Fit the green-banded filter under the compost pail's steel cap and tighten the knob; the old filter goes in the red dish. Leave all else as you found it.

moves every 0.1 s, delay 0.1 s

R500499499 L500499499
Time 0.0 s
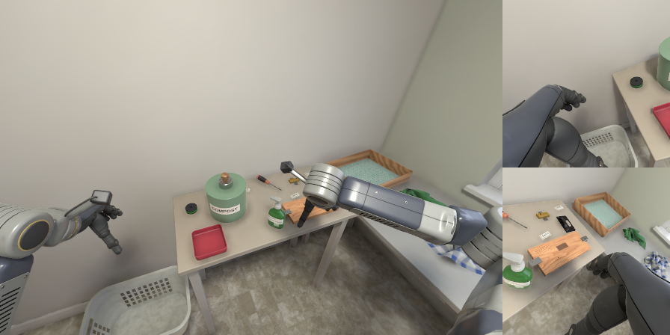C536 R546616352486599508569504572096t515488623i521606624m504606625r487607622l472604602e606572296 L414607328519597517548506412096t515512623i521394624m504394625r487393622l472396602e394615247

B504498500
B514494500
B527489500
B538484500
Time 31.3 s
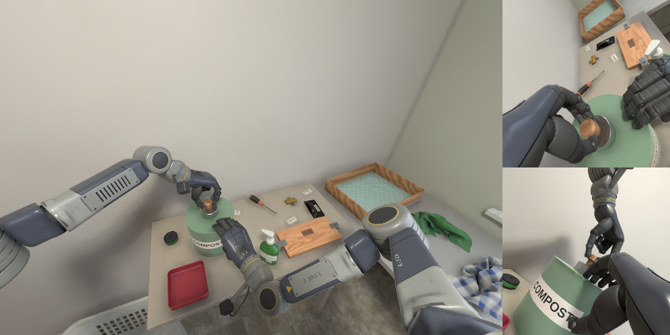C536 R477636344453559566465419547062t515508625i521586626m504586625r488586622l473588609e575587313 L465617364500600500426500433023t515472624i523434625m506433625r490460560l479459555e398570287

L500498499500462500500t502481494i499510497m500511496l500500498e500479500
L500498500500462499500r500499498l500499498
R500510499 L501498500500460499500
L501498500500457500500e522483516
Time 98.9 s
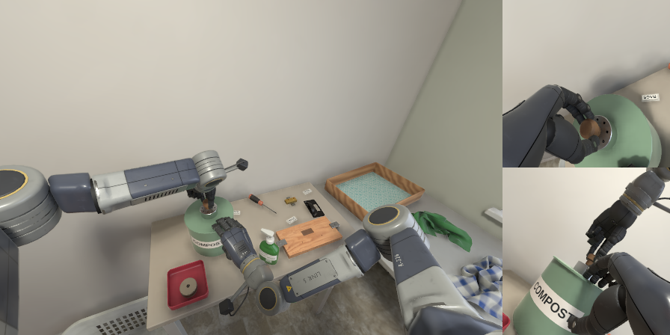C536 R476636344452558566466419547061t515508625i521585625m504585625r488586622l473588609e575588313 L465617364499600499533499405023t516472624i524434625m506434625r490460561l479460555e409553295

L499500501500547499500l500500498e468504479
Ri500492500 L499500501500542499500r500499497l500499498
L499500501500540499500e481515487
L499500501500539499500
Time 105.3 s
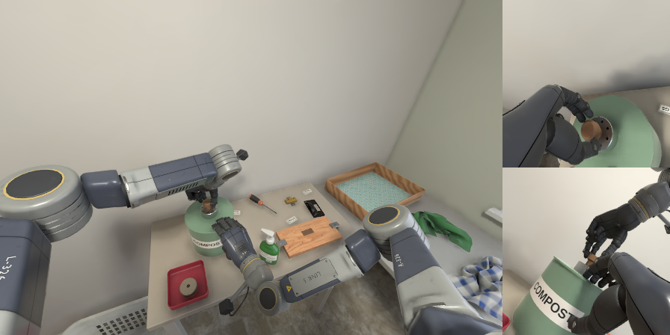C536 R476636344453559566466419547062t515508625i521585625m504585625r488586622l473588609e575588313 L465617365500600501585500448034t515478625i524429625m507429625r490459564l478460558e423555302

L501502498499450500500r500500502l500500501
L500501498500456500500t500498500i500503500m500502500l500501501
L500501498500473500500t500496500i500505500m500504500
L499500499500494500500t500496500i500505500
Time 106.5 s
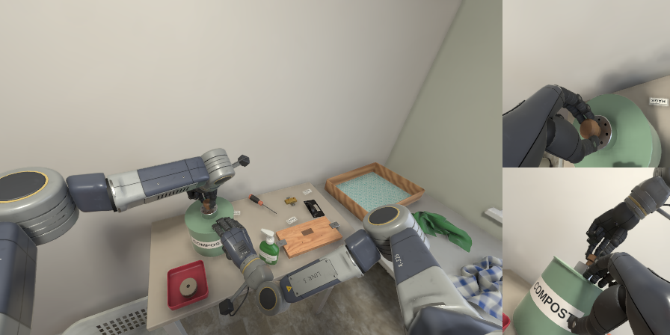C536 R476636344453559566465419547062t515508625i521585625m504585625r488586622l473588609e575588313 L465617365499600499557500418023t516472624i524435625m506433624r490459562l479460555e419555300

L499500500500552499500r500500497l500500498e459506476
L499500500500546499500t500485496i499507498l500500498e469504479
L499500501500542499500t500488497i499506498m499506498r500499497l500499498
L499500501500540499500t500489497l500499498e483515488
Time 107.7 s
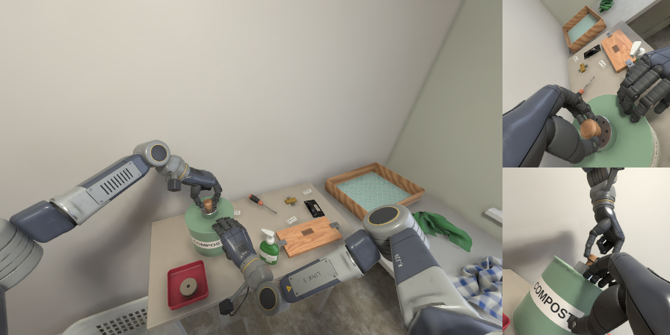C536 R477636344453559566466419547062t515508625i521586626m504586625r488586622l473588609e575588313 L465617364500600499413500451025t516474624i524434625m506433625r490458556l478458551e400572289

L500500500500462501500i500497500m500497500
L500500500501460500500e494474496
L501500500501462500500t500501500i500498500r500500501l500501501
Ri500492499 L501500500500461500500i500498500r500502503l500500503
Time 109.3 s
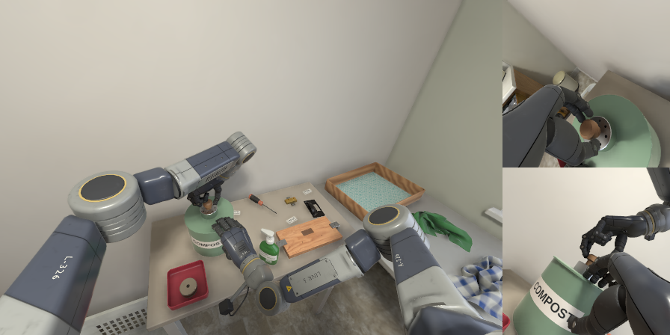C536 R476636344453559566466419547062t515508625i521585625m504585625r488586622l473588609e575587313 L465617365500600500599500515032t515477624i524429625m506429625r490460565l478461559e446562306

L499500499500505500500t500496500i500504500m500504500
L499500500500525500500t500499500i499500500m501500500e475490499
Rm500484498 L499500500500538500500t500494498i499502499m500502499r500499499l501500499
Ri500492500 L499500500500547499500t501489497i499505499m500505498r500500497l501500497
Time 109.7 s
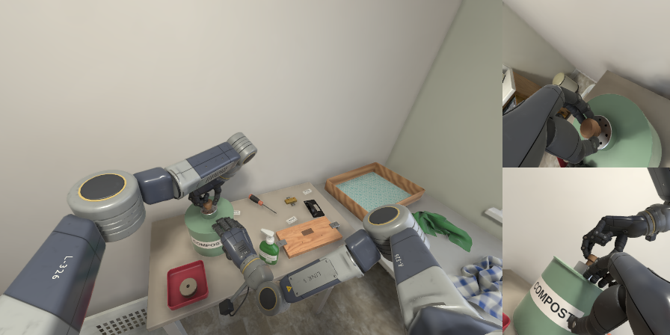C536 R476636344453559566466419547062t515508625i521586626m504586625r488586622l473588609e575588313 L465617365499600499599500485026t515473624i523432625m506432625r490460565l478461559e438559305

Rm500484498 L499500500500553499500t501487497i500506499m499506498e448489488
L498500500500555500500t501487497m500507498r500500497
L499500500500555500500t501485496i499506499m500507498r500500497l500500498e450493480
Ri500492499 L499500500500555499500l501500498
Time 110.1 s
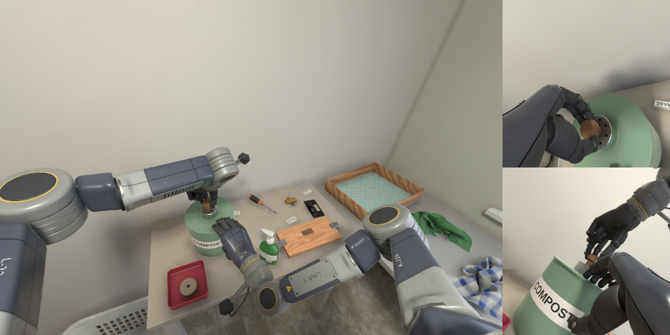C536 R476636344452559566465419547062t515508625i521586626m504586625r488586622l473588609e575588313 L465618365499600499565500424023t516472624i524434625m506433625r490460562l479460557e421556301

L499500500500554499500t500483495i499507498m500508497r500500497l501499498e455504475
L499500500500549499500l500499498e464504477
L499500500500545499500r500499497l500500498e474504481
L500500501500542499500l500500498
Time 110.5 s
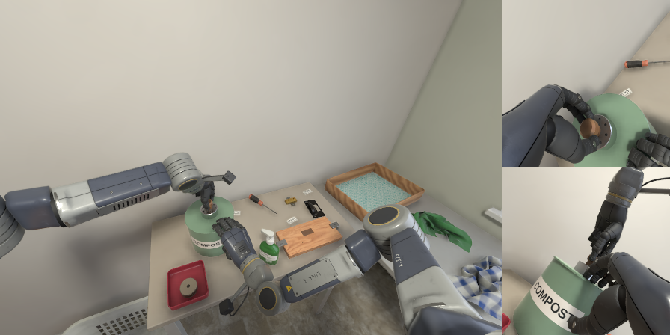C536 R477636344453559566465419547062t515508625i521585625m504586625r488586622l473588609e575587313 L465617364499600499485499401023t516472624i524434625m506433625r490460559l479460553e400556289

L500499501500539499500
L500499501500538499500
Ri500492500 L500500501500539499500r499499499l500499499e500525500
L500500501500540500500
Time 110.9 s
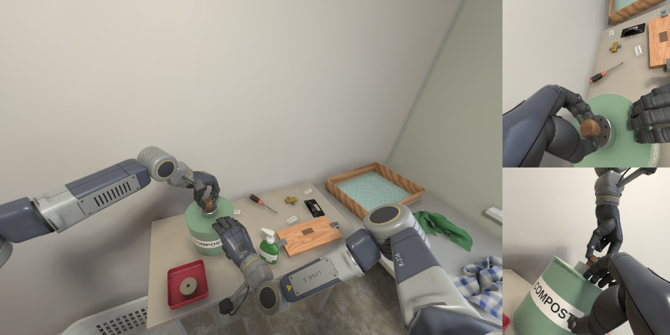C536 R477635344453559566466419547062t515508625i521585625m504586625r488586622l473588609e576587313 L465617364500600499438499421023t516472624i524434625m506433624r490459557l479460552e397563287

L500500501501537500500
L500500500501523500500m499508498r500498499l500499499
L501500500500508500500
Rm501484497
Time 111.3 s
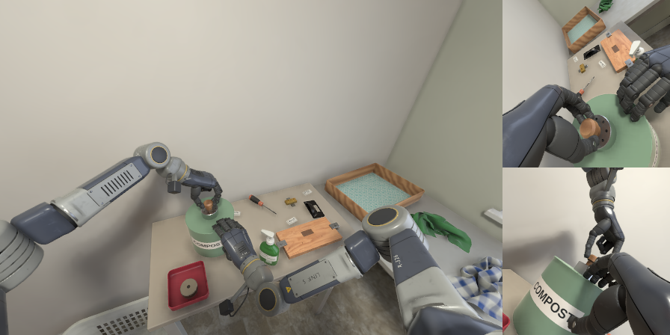C536 R477637344453559566466419547062t515508625i521585625m504586625r488586622l473588609e575588313 L465619364500600500411500454023t516472624i524434625m506433625r490457556l478458551e401573290

hold
L500500500t500488497i499505499m500506498
L500500500500498500500t500497500i500501500m500502500
L500500500500493500500t500501500i500499500m500499500
L499500500500479501500t500502500i500498500m500498500
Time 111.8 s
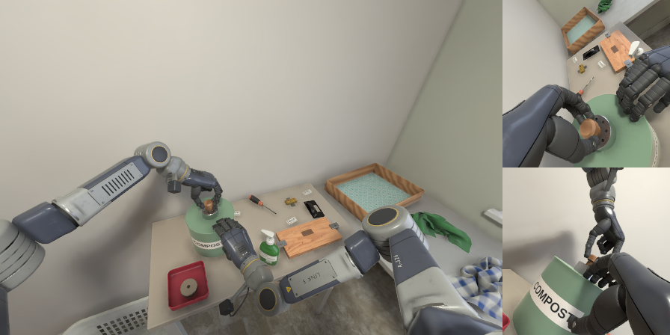C536 R477637344453559566466419547062t515508625i521585625m504586625r488586622l473588609e575588313 L465618364500600500412500453024t516473624i523434625m506433625r490457556l478458551e401573290

L499500500500467501500t500502500i500497500m500497500e489481493
L500500500500462500500t500502500
L500500499500461500500
L501499499500462500500m500499500r500501501l500501501e505481504
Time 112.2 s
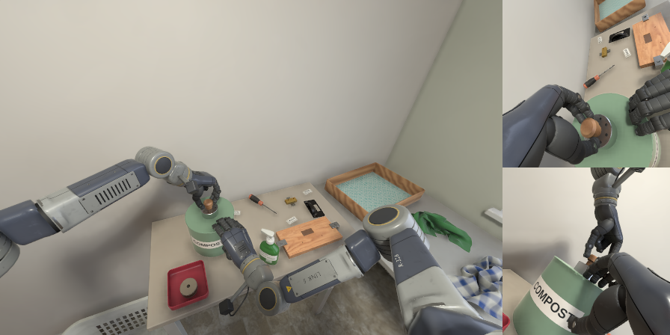C536 R477636344453559566466419547062t515508625i521585625m504586625r488586622l473588609e575588313 L465618365499600500439499421029t515475624i524431625m506430625r490457556l478458551e397565287

Rm500484498 L501500500500461499500t500501500i500499500r500502504l500502504
L501500501500458500500t500502500l500501503
L501500500500456500500i500499500r500501507l501501505e527488519
L501500500500451500500i500499500r500501505
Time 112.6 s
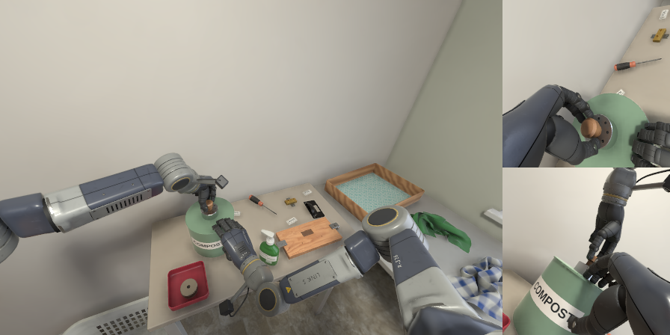C536 R477637344453559566466419547062t515508625i521585625m504585625r488586622l473588609e575588313 L465619365500600499494499400032t515476624i524430625m506429625r490459559l478460554e401559290

L500500501500446500500r500501504l500500503e542496524
R500510499 L500500500500445501500m501499500r500500502l500500502
L500500500500445501500r500500502e553505522
R500509499 L501501499500444500500
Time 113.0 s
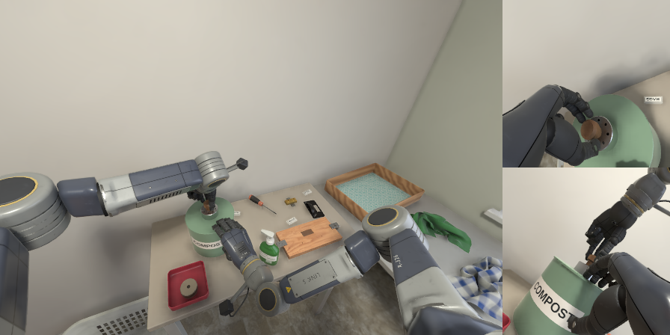C536 R476637344453559566466419547062t515508625i521585625m504586625r488586622l473588609e575588313 L465618365500600500573500431033t515478624i524429625m506429625r490460565l478460558e423557302

L500500499500445500500
L500501499499450500500l501501501e553511509
L500501499499457500500t500498500i500501500m500503500
L500500498500474500500t500496500i500504500m500505500
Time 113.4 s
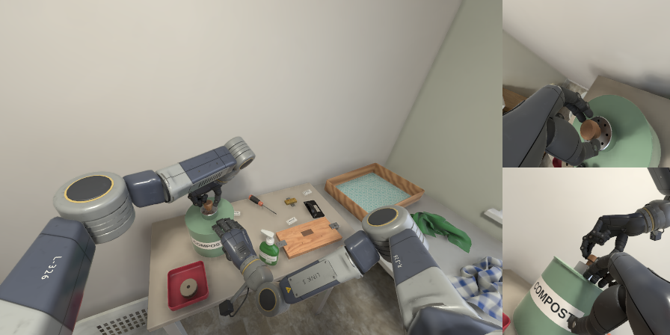C536 R476637344453559566466419547062t515508625i521585625m504585625r488586622l473588609e575588313 L465618365500600500600500495034t515478624i524429625m507428625r490460566l478460559e440561306

L499501498500494500500t500496500m500505500
Rm501483499 L498500500500515500500t500496500i500504500m500504500
L499500501500533500500t500499500i500499500m499501499
L499500501500544500500t500494499i500501500m499503499r500500498l500500498e457489495
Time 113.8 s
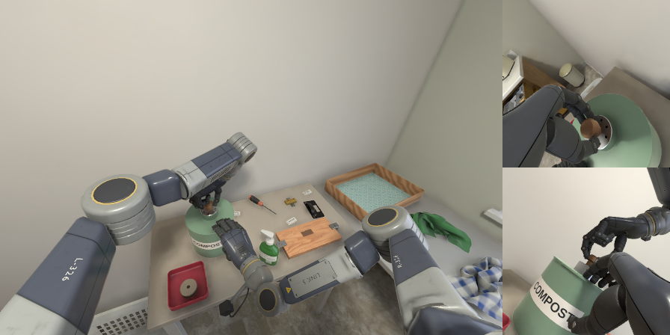C536 R476637344453559566466419547062t515508625i521585625m504586625r488586622l473588609e575588313 L465619364500600500600500508026t516474624i524433625m507433626r490460566l479461559e444563306

L499500500500550500500t500491498i499503499m500504498r500500497
L499500499499554499500t500490497i499504499m500505498l501500497e450488487
L499500500499555499500t500489497i499504499m500506498r500500497
Rm500483498 L499500500500555499500t500489497r500500497l501499498e450495478
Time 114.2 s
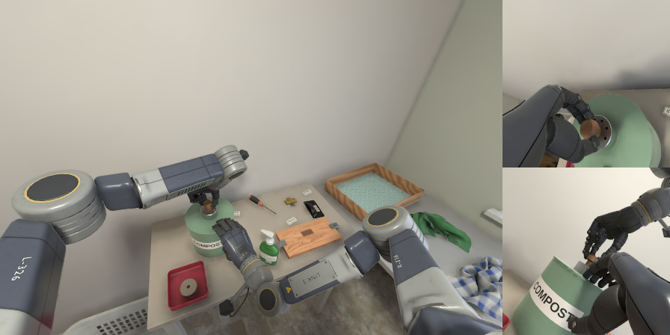C536 R477637344453559566466419547062t515508625i521585625m504586626r488586622l473588609e575588313 L465619365500600499572500431024t516473624i523434625m506433625r490460563l479461557e418557300

Rm500483497 L499500499500555499500t500487497i500505499m500507498r500500497l500500498
Ri499491501 L499500499500552499500r500500497l500500498e461505477
L500500500500547499500l500500498e469503479
Rm500484497 L500500500500543499500m500508498r500499497l500499498
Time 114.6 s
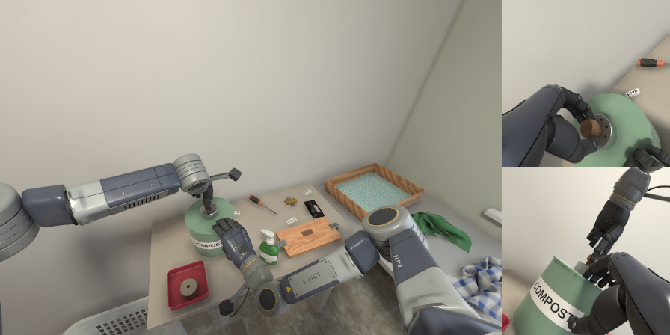C536 R477637344453559566466419547062t515508625i521585626m504585626r488586622l473588609e575588313 L465619364499600499510499400023t516472624i524434625m506433625r490460560l479461554e404557292

Ri500492500 L500500501500540499500e484515488
Ri500492499 L500500501500539499500
L500500501500539499500r499499499l500499499
L500500500500539500500
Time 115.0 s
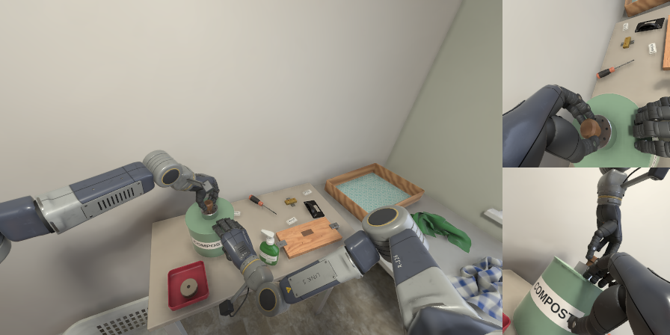C536 R477637344453559566466419547062t515508625i521585626m504585626r488586622l473588609e575588313 L465619365499600499450499413023t516472624i524434625m506434625r490459557l479460552e397563287

L500500500500540500500t499488497i499504499m500506498r500499499l500499499
L500500500500531500500
L501500500501515500500t499490497i499503499r500499499
Lr499498499
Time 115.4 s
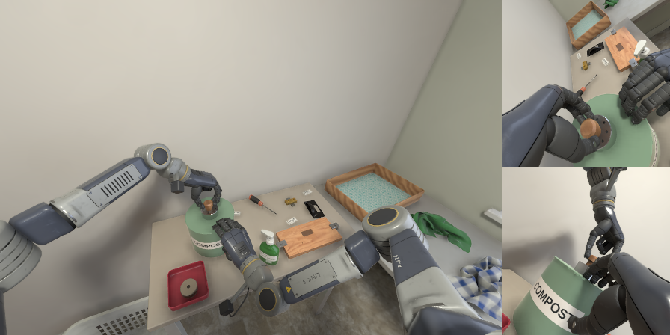C536 R477637344453559566466419547062t515508625i521585625m504585625r488586622l473588609e575588313 L465619365500600499412500453023t516473624i523434625m506434625r490458556l478458551e401573290

L500500500500500500500t498493499i500501500m500504499
Lt498492498r500499500
Rm501485497 L500500500500499500500t499496499m500502499
L500500500500497500500t501500500i500500499m500500499r500501500
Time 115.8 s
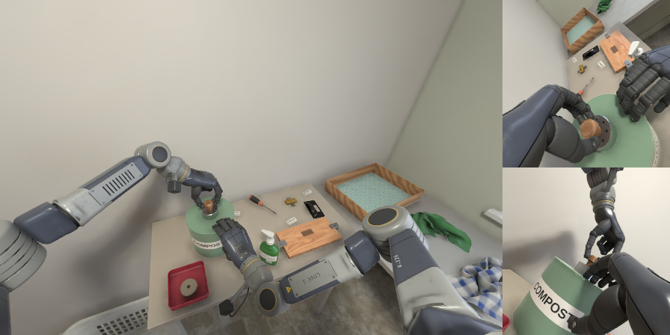C536 R477637344453559566466419547062t515508625i521585625m504585625r488586622l473588609e575588313 L465619365500600500411500454024t515473624i524434625m506434626r490457556l478458551e401573290

L499500500500486501500t501501500i500499500m500499500r500501500
L499500500500472501500t500503500i500497500m500497500
L500500499500464500500i500497500m500497500e490479494
L500500499500462500500
